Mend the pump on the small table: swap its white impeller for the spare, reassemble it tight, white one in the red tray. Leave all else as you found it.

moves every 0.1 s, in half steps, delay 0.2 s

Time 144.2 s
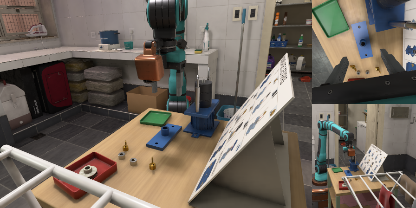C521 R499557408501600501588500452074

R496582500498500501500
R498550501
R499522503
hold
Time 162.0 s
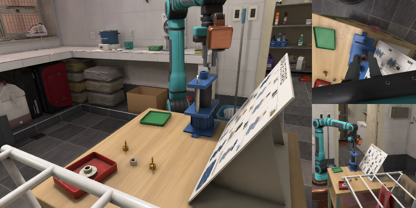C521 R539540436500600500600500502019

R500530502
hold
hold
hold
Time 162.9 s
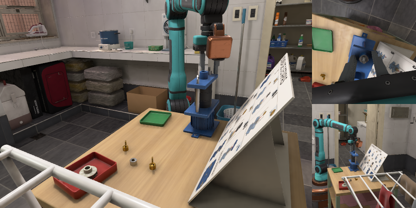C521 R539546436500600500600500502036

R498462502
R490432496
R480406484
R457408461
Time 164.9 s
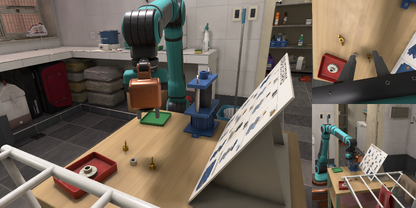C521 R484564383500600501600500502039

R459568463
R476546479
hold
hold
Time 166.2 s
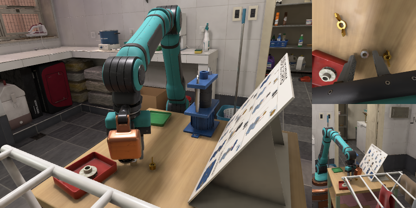C521 R474587372500600500600500502039

hold
hold
hold
R500494500
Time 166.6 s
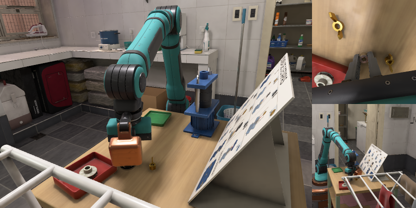C521 R474592372500600500600500502019

R502472500
R504444502
R516406512
R531380525
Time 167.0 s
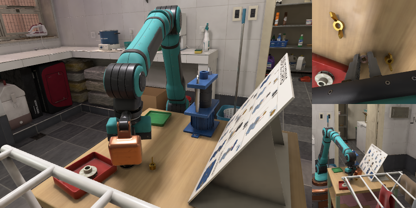C521 R474591372500600500600500502018

R555370541
R575374554
R588386564
R594394570
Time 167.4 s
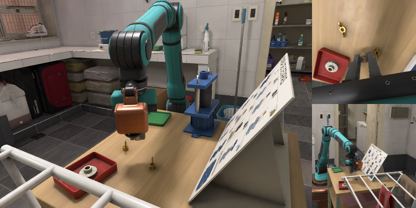C521 R478573375500600499600500503018

R598400573
R602404575
R606410577
R608416579
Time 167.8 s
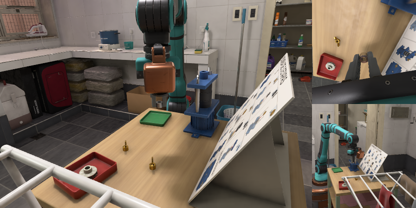C521 R496553388499600499600501502018

R608426581
R602438577
R582462562
R561484546
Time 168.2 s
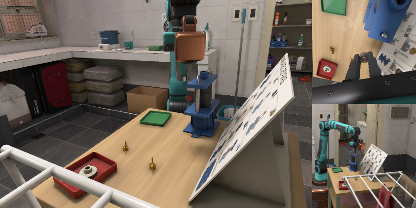C521 R514539401499600499600501502018

R533500525
R514502512
hold
hold
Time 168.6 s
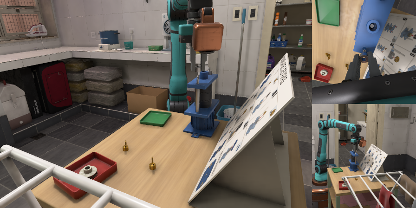C521 R524536408499600499600501502018

hold
R500508502
R500516504
R500526504
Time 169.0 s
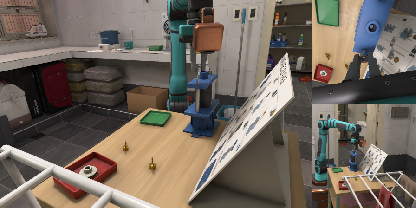C521 R524536409500600500600500502018

R500530504
R500536502
R500540502
R500530502
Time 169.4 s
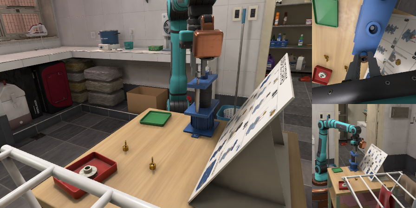C521 R524541409500600500600500502018

hold
R500502502
hold
hold
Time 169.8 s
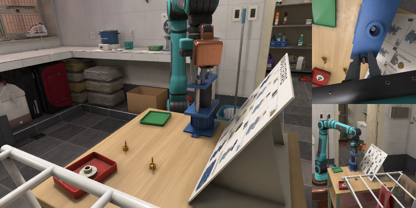C521 R524546409500600500600500502018

R500500502500500500518
hold
hold
hold
R498482502
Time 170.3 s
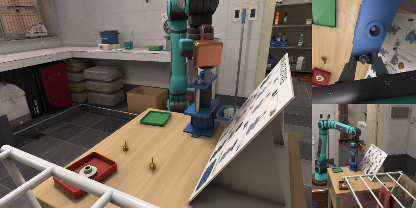C521 R524546409500600500600500502036

R498458502
R492438496
R484434486
R465460463
R443498439
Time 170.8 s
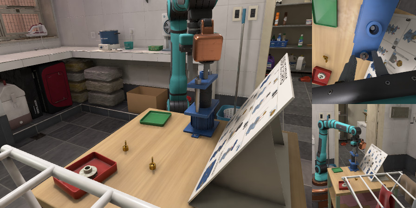C521 R524542409500600500600500502036

R424540418
R416570408
R414590408
R418598410500500500500
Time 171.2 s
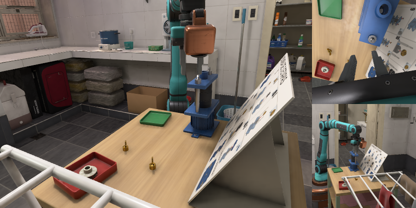C521 R518537402500600499600500502036

R420604414
R422608416
R426610422
R432610428
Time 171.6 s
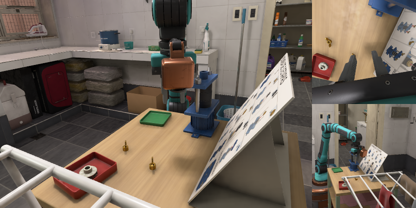C521 R504552386500600500600500502036

R445600441
R463582459
R479554477
hold
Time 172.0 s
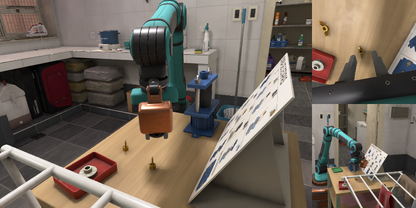C521 R490574371500600500600500502036

R498506498
hold
hold
hold
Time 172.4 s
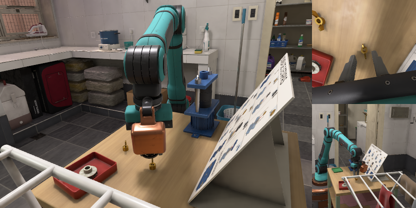C521 R487581368500600500600500502036

R502520502500502500500
R502544500500504500500
R502560500500506500500
R500558500500506500500
R500536502
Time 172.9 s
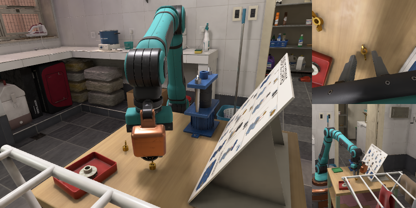C521 R487582368500600500600500502036

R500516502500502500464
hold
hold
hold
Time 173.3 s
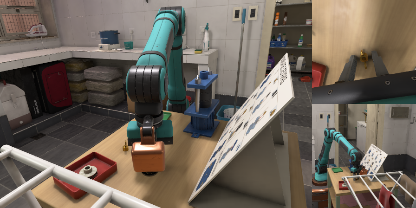C521 R487592367500600500600500499028

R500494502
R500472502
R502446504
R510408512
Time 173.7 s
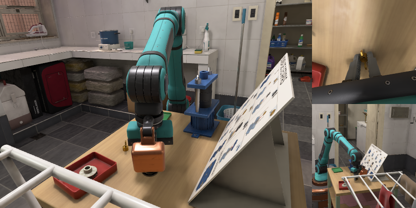C521 R487592367500600500600500499017

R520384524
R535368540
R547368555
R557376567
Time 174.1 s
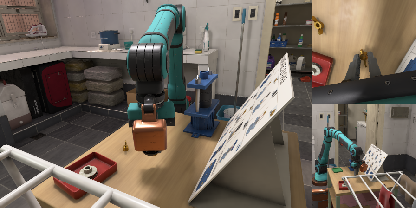C521 R489577370500600500600500499018

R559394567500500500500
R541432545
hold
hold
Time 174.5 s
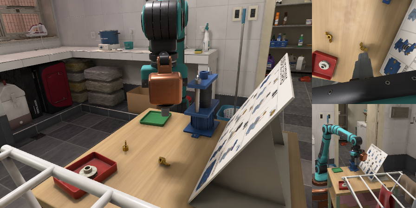C521 R499557380500600500600500499000

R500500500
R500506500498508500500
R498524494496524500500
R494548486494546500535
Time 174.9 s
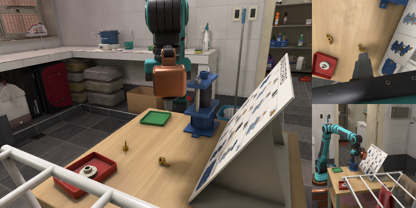C521 R500555381500600500600500499000

R491566480492570502500
R489572477488586504540
R489572478487596505537
R487570479488596507500
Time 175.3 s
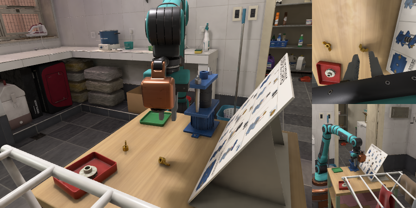C521 R499564378499600497595500470034

R488572479491594508500
R490568480493580508500
R491558483496562507500
R493540490496538505500
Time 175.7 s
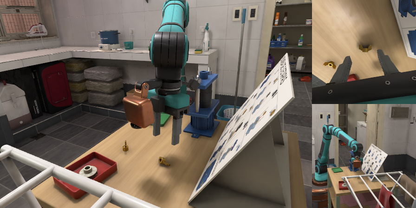C521 R497576375492599493564500423060

R496522495498520503500
hold
hold
hold
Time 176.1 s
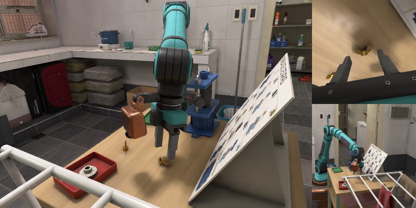C521 R496584372488599494545500411060

R499514502500498500500
R499532502
R499546502
R499542502500498500500
R501528503
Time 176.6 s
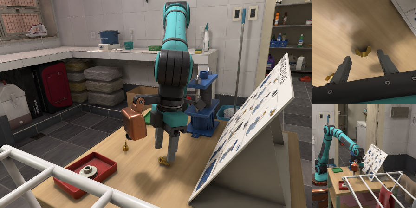C521 R496586372487599494545500411060

R501512503500500500460
R501500503500500500460
R499498502500500500460
R499498502500500500490
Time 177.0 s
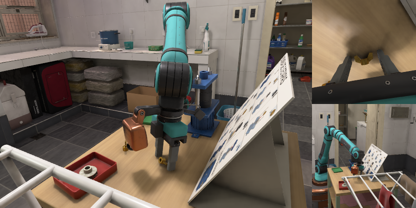C521 R496592372487599494546500411053

R499496502499498497490
R496486503503490495490
R494478504506480488500
R491476504513468480500
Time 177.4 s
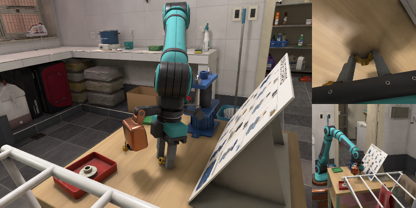C521 R496592372488599494546500411041

R488482505518458473500
R485488505523452472500
R484490505525450473500
R485492505527450475500
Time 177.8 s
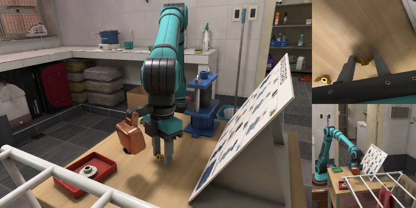C521 R494589373500600500562500422041

R484496507530450476500
R485498507532450478500
R486502508531452482500
R488510507527460486500
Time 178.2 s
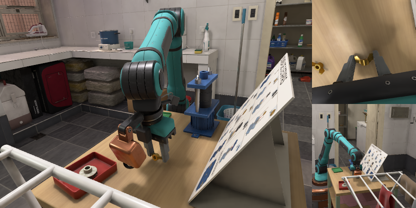C521 R492588374511598515581500441041

R492518506519472490500
R495516504511484495500
hold
hold
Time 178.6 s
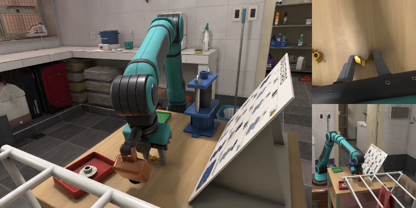C521 R489590374514593534593500463041

hold
R496492501500490500500
R492490503500478500500
R489488504500464500500
R487494504501458502500
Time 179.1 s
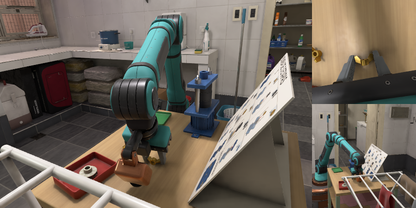C521 R489591375513592537594500467041

R488500503500462502500
R491506504500470500500
R494506503500482500500
R496502502500490500519
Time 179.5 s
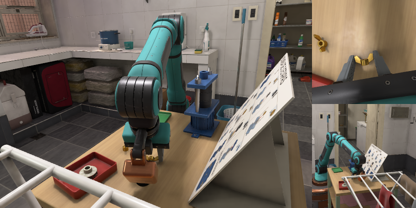C521 R487590375504592539599500488041

hold
hold
hold
R502496502496502500500
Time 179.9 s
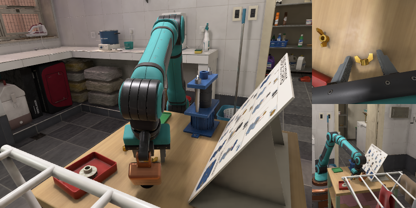C521 R486591375501592539600500497057

R502490502486502500500
R500484500472502501500
R500482500454500502500
R500486500442500502500
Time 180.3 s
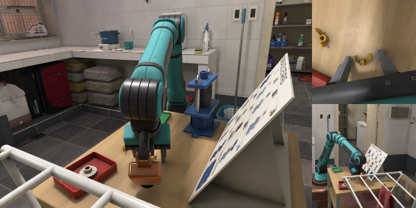C521 R486591375501593537600500496060

R500492498436500503500
R500494498434502503500
R500496496432502503500
R500496496432502503500
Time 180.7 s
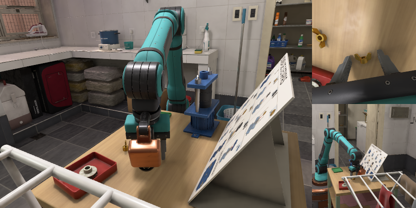C521 R486589375500600509600500496060

R500496496432502503500
R500496496432502503500
R500498498432502503500
R500498498434502504500
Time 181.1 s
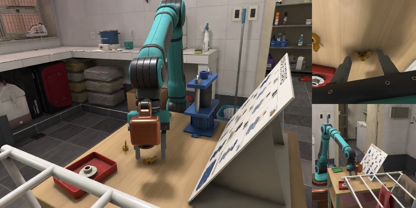C521 R486589374499597475600500495060

R500504500444502503500
R498510500458500504500
R498510502476500503500
R498506502
